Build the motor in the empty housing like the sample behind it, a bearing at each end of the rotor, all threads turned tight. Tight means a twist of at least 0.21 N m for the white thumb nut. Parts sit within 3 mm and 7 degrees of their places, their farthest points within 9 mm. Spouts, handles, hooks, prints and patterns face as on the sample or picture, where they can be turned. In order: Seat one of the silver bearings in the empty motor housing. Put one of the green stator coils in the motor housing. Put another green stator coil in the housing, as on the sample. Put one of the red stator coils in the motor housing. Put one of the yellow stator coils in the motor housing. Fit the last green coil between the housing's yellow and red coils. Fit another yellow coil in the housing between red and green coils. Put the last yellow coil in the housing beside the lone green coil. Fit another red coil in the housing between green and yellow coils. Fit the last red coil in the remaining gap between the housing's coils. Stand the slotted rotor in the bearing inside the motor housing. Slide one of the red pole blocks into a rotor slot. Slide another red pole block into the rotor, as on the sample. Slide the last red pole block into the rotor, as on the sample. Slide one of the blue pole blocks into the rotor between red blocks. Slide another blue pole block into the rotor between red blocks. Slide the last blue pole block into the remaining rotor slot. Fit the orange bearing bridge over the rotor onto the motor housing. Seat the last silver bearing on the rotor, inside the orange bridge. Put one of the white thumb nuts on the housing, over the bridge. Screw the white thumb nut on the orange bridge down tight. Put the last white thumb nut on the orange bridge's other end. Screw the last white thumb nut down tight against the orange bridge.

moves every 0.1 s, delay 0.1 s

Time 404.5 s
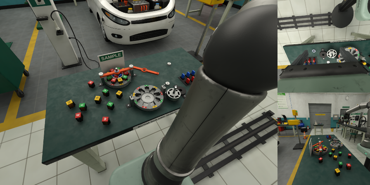C549 R590597354500600500409500459110e535520284

hold
R501499504
R503497510500500500486
R506502522
R510512536500500500466
R513523545
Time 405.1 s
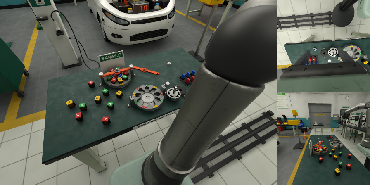C549 R592598361500600500409500459081e537521288

R513532547500500500485
R512540544
R511546540501500500492
R510551534
R509554529
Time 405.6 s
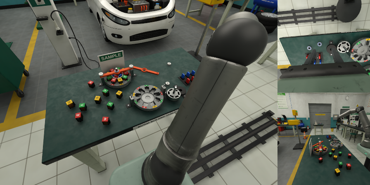C549 R598618384499600500409499459053e550531310

R507557523
R505559518
R503557512
R502553507
R502542503
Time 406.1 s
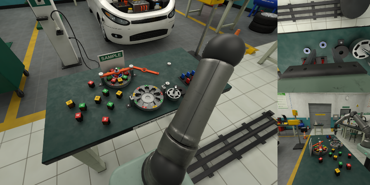C549 R601650395500600500409500459053e559546327

R501528502
R500514500
hold
R500500500
hold
hold
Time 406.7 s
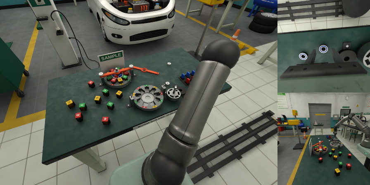C549 R601660396500600500409500459053e561551332

R500502500
R501507500
R501510500
R500510500
R500507500
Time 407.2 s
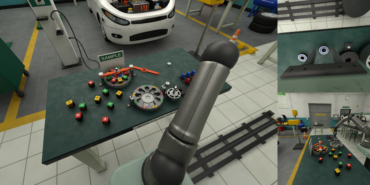C549 R601664396500600500409500459053e562553333

R500504500500500500460
R500502500500500500460
R500501500500500500465
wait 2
R500496500
R499488500
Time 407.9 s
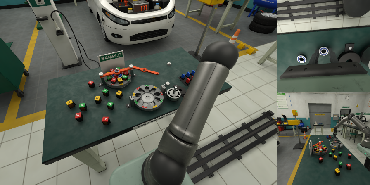C549 R602665396500600500409500459033e562554333

R494473499
R486459498
R474453495
R463454493
R452461491
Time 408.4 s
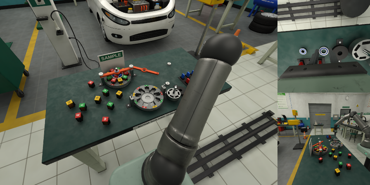C549 R595649395500600501409500459033e556544327

R445469490
R442478489
R439485489
R438492489
R437498489
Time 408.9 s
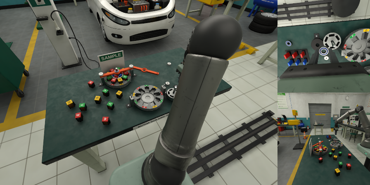C549 R565633389500600501409500459033e539530314

R438506489
R438513489
R441521489
R446529490
R456538492
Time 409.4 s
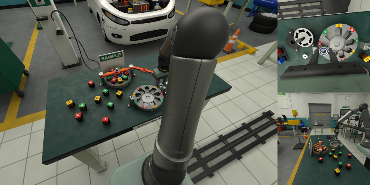C549 R531638382500600500409500459033e528527309

R468544494
R481539497
R492527498
R498514499
R500505500
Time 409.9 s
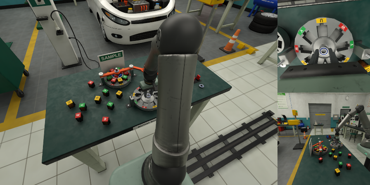C549 R516658379500600500409500459033e523532319

hold
hold
R500503501
R499507501
R499509501
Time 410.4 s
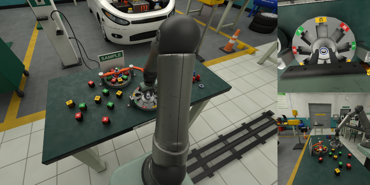C549 R516660380500600500409500459033e523533320

R500508500
hold
hold
R500503500
R500501500500500500510
R500500500500500500509
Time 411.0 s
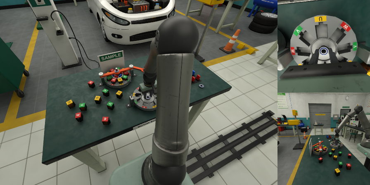C549 R515662380500600501409500459033e522534322

hold
hold
hold
R500497500
R500494500
R500494500
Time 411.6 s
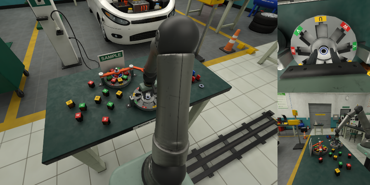C549 R515661380500600500409500459042e522533321

R500497500499500500480
R500501500
R500504500
R500507500
R500510500
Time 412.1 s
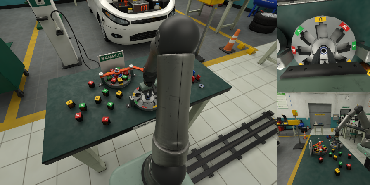C549 R515661380500600500409500459022e522533321

R500514500
R500516500e503507510
R500515500
hold
hold
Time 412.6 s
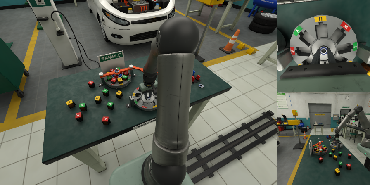C549 R515662380500600500409500459022e523534323

R500508500500500500500
R500501500
R500493500
R498485500500499500500
R486477502500496500500
R471474504500493500505
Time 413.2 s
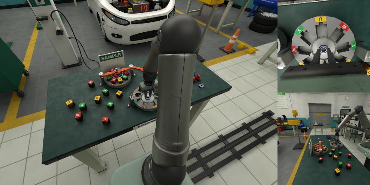C549 R515658380500600500409500459022e523532320

R456477506500489500500
R447482507500486500506
R442488508500485500500
R440492507500485500507
R440496507500485500500
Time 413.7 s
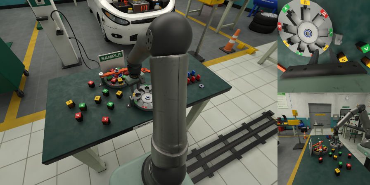C549 R491647383500600500420500440033e515531317

R440498508500485500507
R440501508500485501500
R441504508500485501500
R446508507500486500500
R454511506500488500500
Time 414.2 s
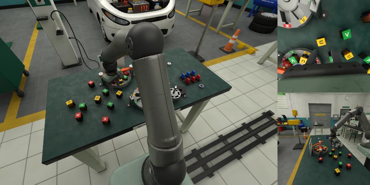C549 R457647387500600500441500420047e503539326

R469512504500493501500
R485512502501497500500
R495507501501498500500
hold
hold
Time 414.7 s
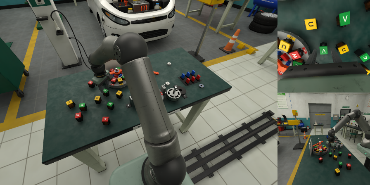C549 R443652389501600500452500413047e494547331

hold
R500507500
R501515500
R501518500
R500516500
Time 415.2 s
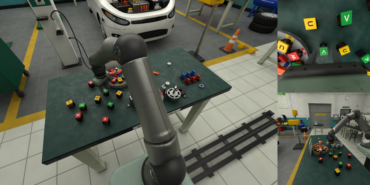C549 R443655389500600500452500412047e494548332

R500510500
R500504500500500500460
R500501500500500500460
R500500500500500500461
hold
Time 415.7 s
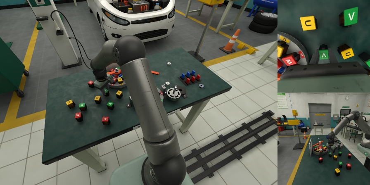C549 R443660389500600500452500412029e493550334

R500499500
R500492500
R503483499
R514471497
R528463495
R544465492
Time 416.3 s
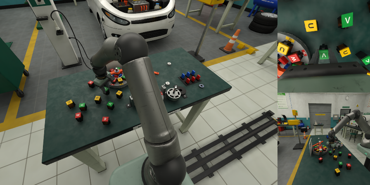C549 R446653388500600500452500412029e496546330

R555473489500499500500
R560480488
R561485488499499500500
R562490488
R563494488500499500500
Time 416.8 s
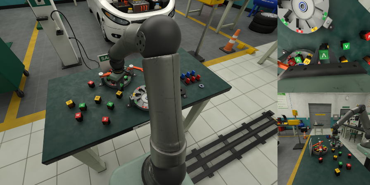C549 R475639383500600500453500412029e513531317

R563497487
R563499487500499499500
R563503488
R562508488500499500500
R556514489
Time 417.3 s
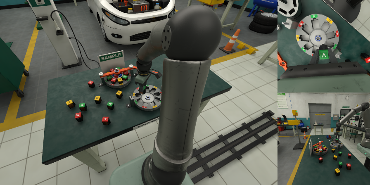C549 R510639376500600500454500411029e525525305

R548518491500499500500
R530518494
R514515497
R504508499
hold
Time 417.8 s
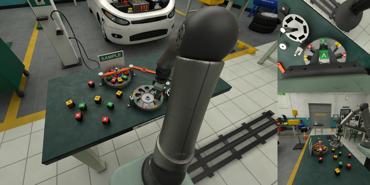C549 R531648372499600500456500410029e531526306

hold
hold
hold
hold
R500505500
R500511500
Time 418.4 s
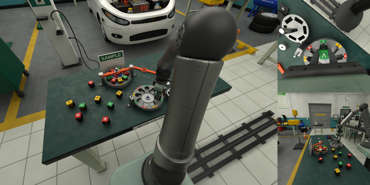C549 R531648372500600500456500410029e531526307

R500514500
R500513500
R500513500
R500513500
R500509499
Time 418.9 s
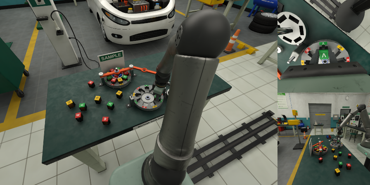C549 R531655372500600500456500410029e532528312

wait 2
R500502500
R500501500500500500510
R500500500500500500507
R500499499
R500492500
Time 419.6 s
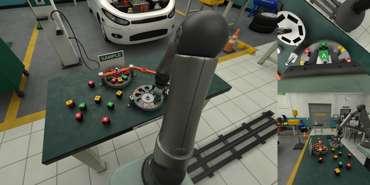C549 R531656372500600500456500410036e532529312

R500484500
R498474499
R492467499500499500500
R475468497
R457474495499499500504
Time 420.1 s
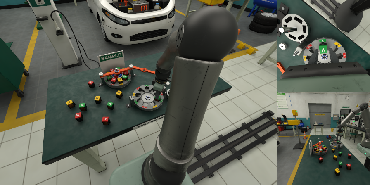C549 R530645371500600501456500410036e530525305

R444482493499498500500
R439489493500498500506
R438495493500498500500
R437499492500498500503
R437503492
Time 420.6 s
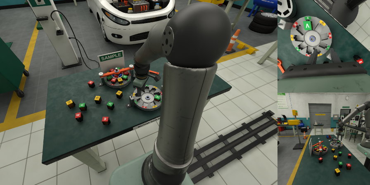C549 R500636368500600500459500409042e522523299

R437506492500498501500e486507517
R438512493
R441517493500498501500
R448523493
R459527495500499500503
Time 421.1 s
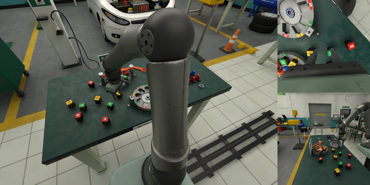C549 R466641363500600500462500408045e512527308

R475525498
R489519499
R497509499
hold
R501500500
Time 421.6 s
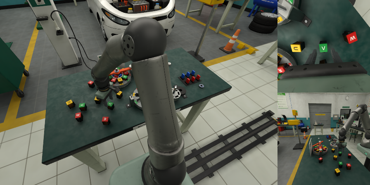C549 R453652362500600500463500407048e503533317

hold
hold
hold
R500507501
R500514501
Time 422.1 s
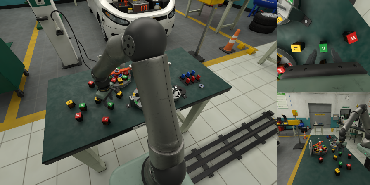C549 R454653362500600500463500407048e504533317

R500517500
R500516500
R500510500
R500504500500500500460
R500501500500500500460
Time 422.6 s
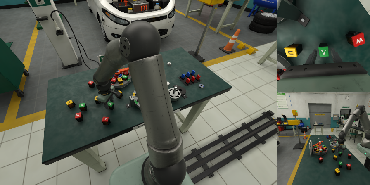C549 R454660362500600500463500407048e501536320

R499500500500500500463
hold
R500499500
R500493500
R501483501
R507470505500504500500
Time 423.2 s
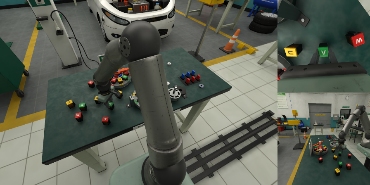C549 R454659362500600500463500407029e502536320

R516461510500509500500
R531462517500516500500
R544470525500523500500
R551479530500527500500
R553486531500528500500
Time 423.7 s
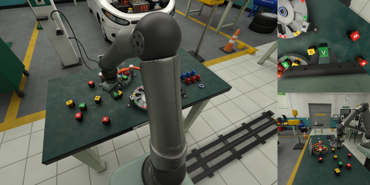C549 R467641369500600500442500419029e510529311

R555492531500529500500
R555497532500529500500
R554502531500529500500
R553507531500528499500
R548515528500525499500
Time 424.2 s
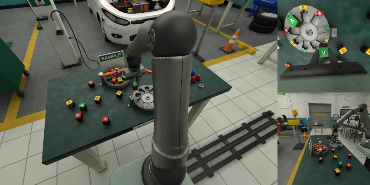C549 R496638387499600500408499462029e518530314

R540520523500521500500
R525520514501513500500
R511516506501506500500
R502509501
hold
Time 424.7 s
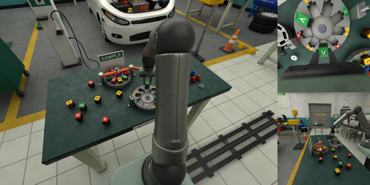C549 R514648397500600500400500493029e522536324

hold
hold
R499504500
R499509499
R500513499
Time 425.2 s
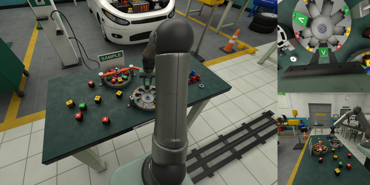C549 R514650397500600500400500493029e522536325

R500514500
R499514500499500500500
R499513500
R500509499
hold
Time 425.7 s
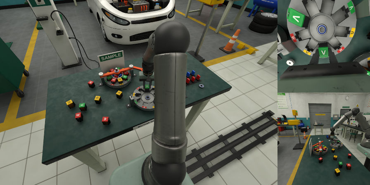C549 R514656397500600499400500494029e521539329

hold
R500502500
R500501500500500500510
R500500500500500500507
hold
R499500500
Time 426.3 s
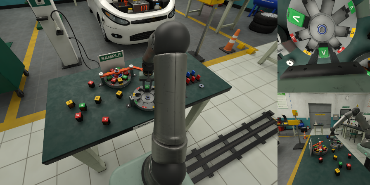C549 R514656397500600500400500494036e521539329

R499499500
R500492500
R500483500
R500474500
R498469499
R490476494500499500500
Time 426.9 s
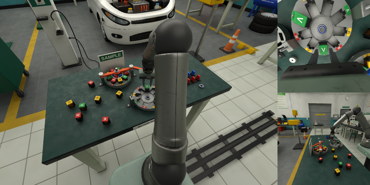C549 R514649397500600500400500494036e521536325

R479486488
R464493480500498500500
R453496474500497500503
R446498471500497500500
R444499470500497500503e486494487
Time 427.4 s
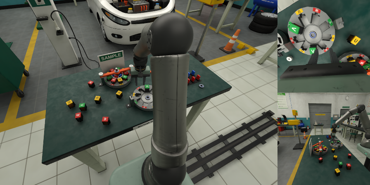C549 R499641389500600500400500490038e516531317

R444500469500497500500
R445501469499497500500
R444502469499497500500
R444502469500497501504
R444503469500497501500
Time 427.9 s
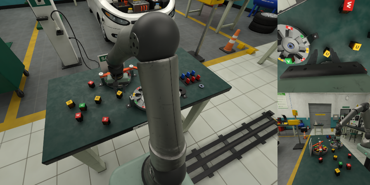C549 R468642372501600500401501485041e507529310

R445504470500497500500
R445505470500497500500
R444506469500497500503
R444507469500497501500
R446509470500497501500
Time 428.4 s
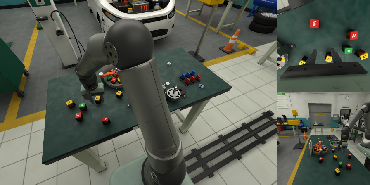C549 R437644354501600500402501479048e494532308

R450512472500497500500
R456514476500498500500
R470514484
R485512492500499501500
R494507497
